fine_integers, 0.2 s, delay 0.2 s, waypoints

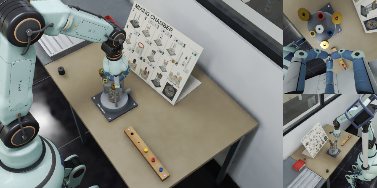R 367 37 225, 0 -1 -100, 50 -86 1, 9, tips 0 -14 132, 10 6 132, -11 6 132. Base. Camera -9 -684 1235, 33 49 -81, 82 -57 -1
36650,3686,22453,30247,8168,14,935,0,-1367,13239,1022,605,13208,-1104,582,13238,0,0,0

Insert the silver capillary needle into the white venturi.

37517,10366,21918,30406,8065,-49,0,0,-1226,13076,775,441,13061,-792,411,13063,22,26,-2
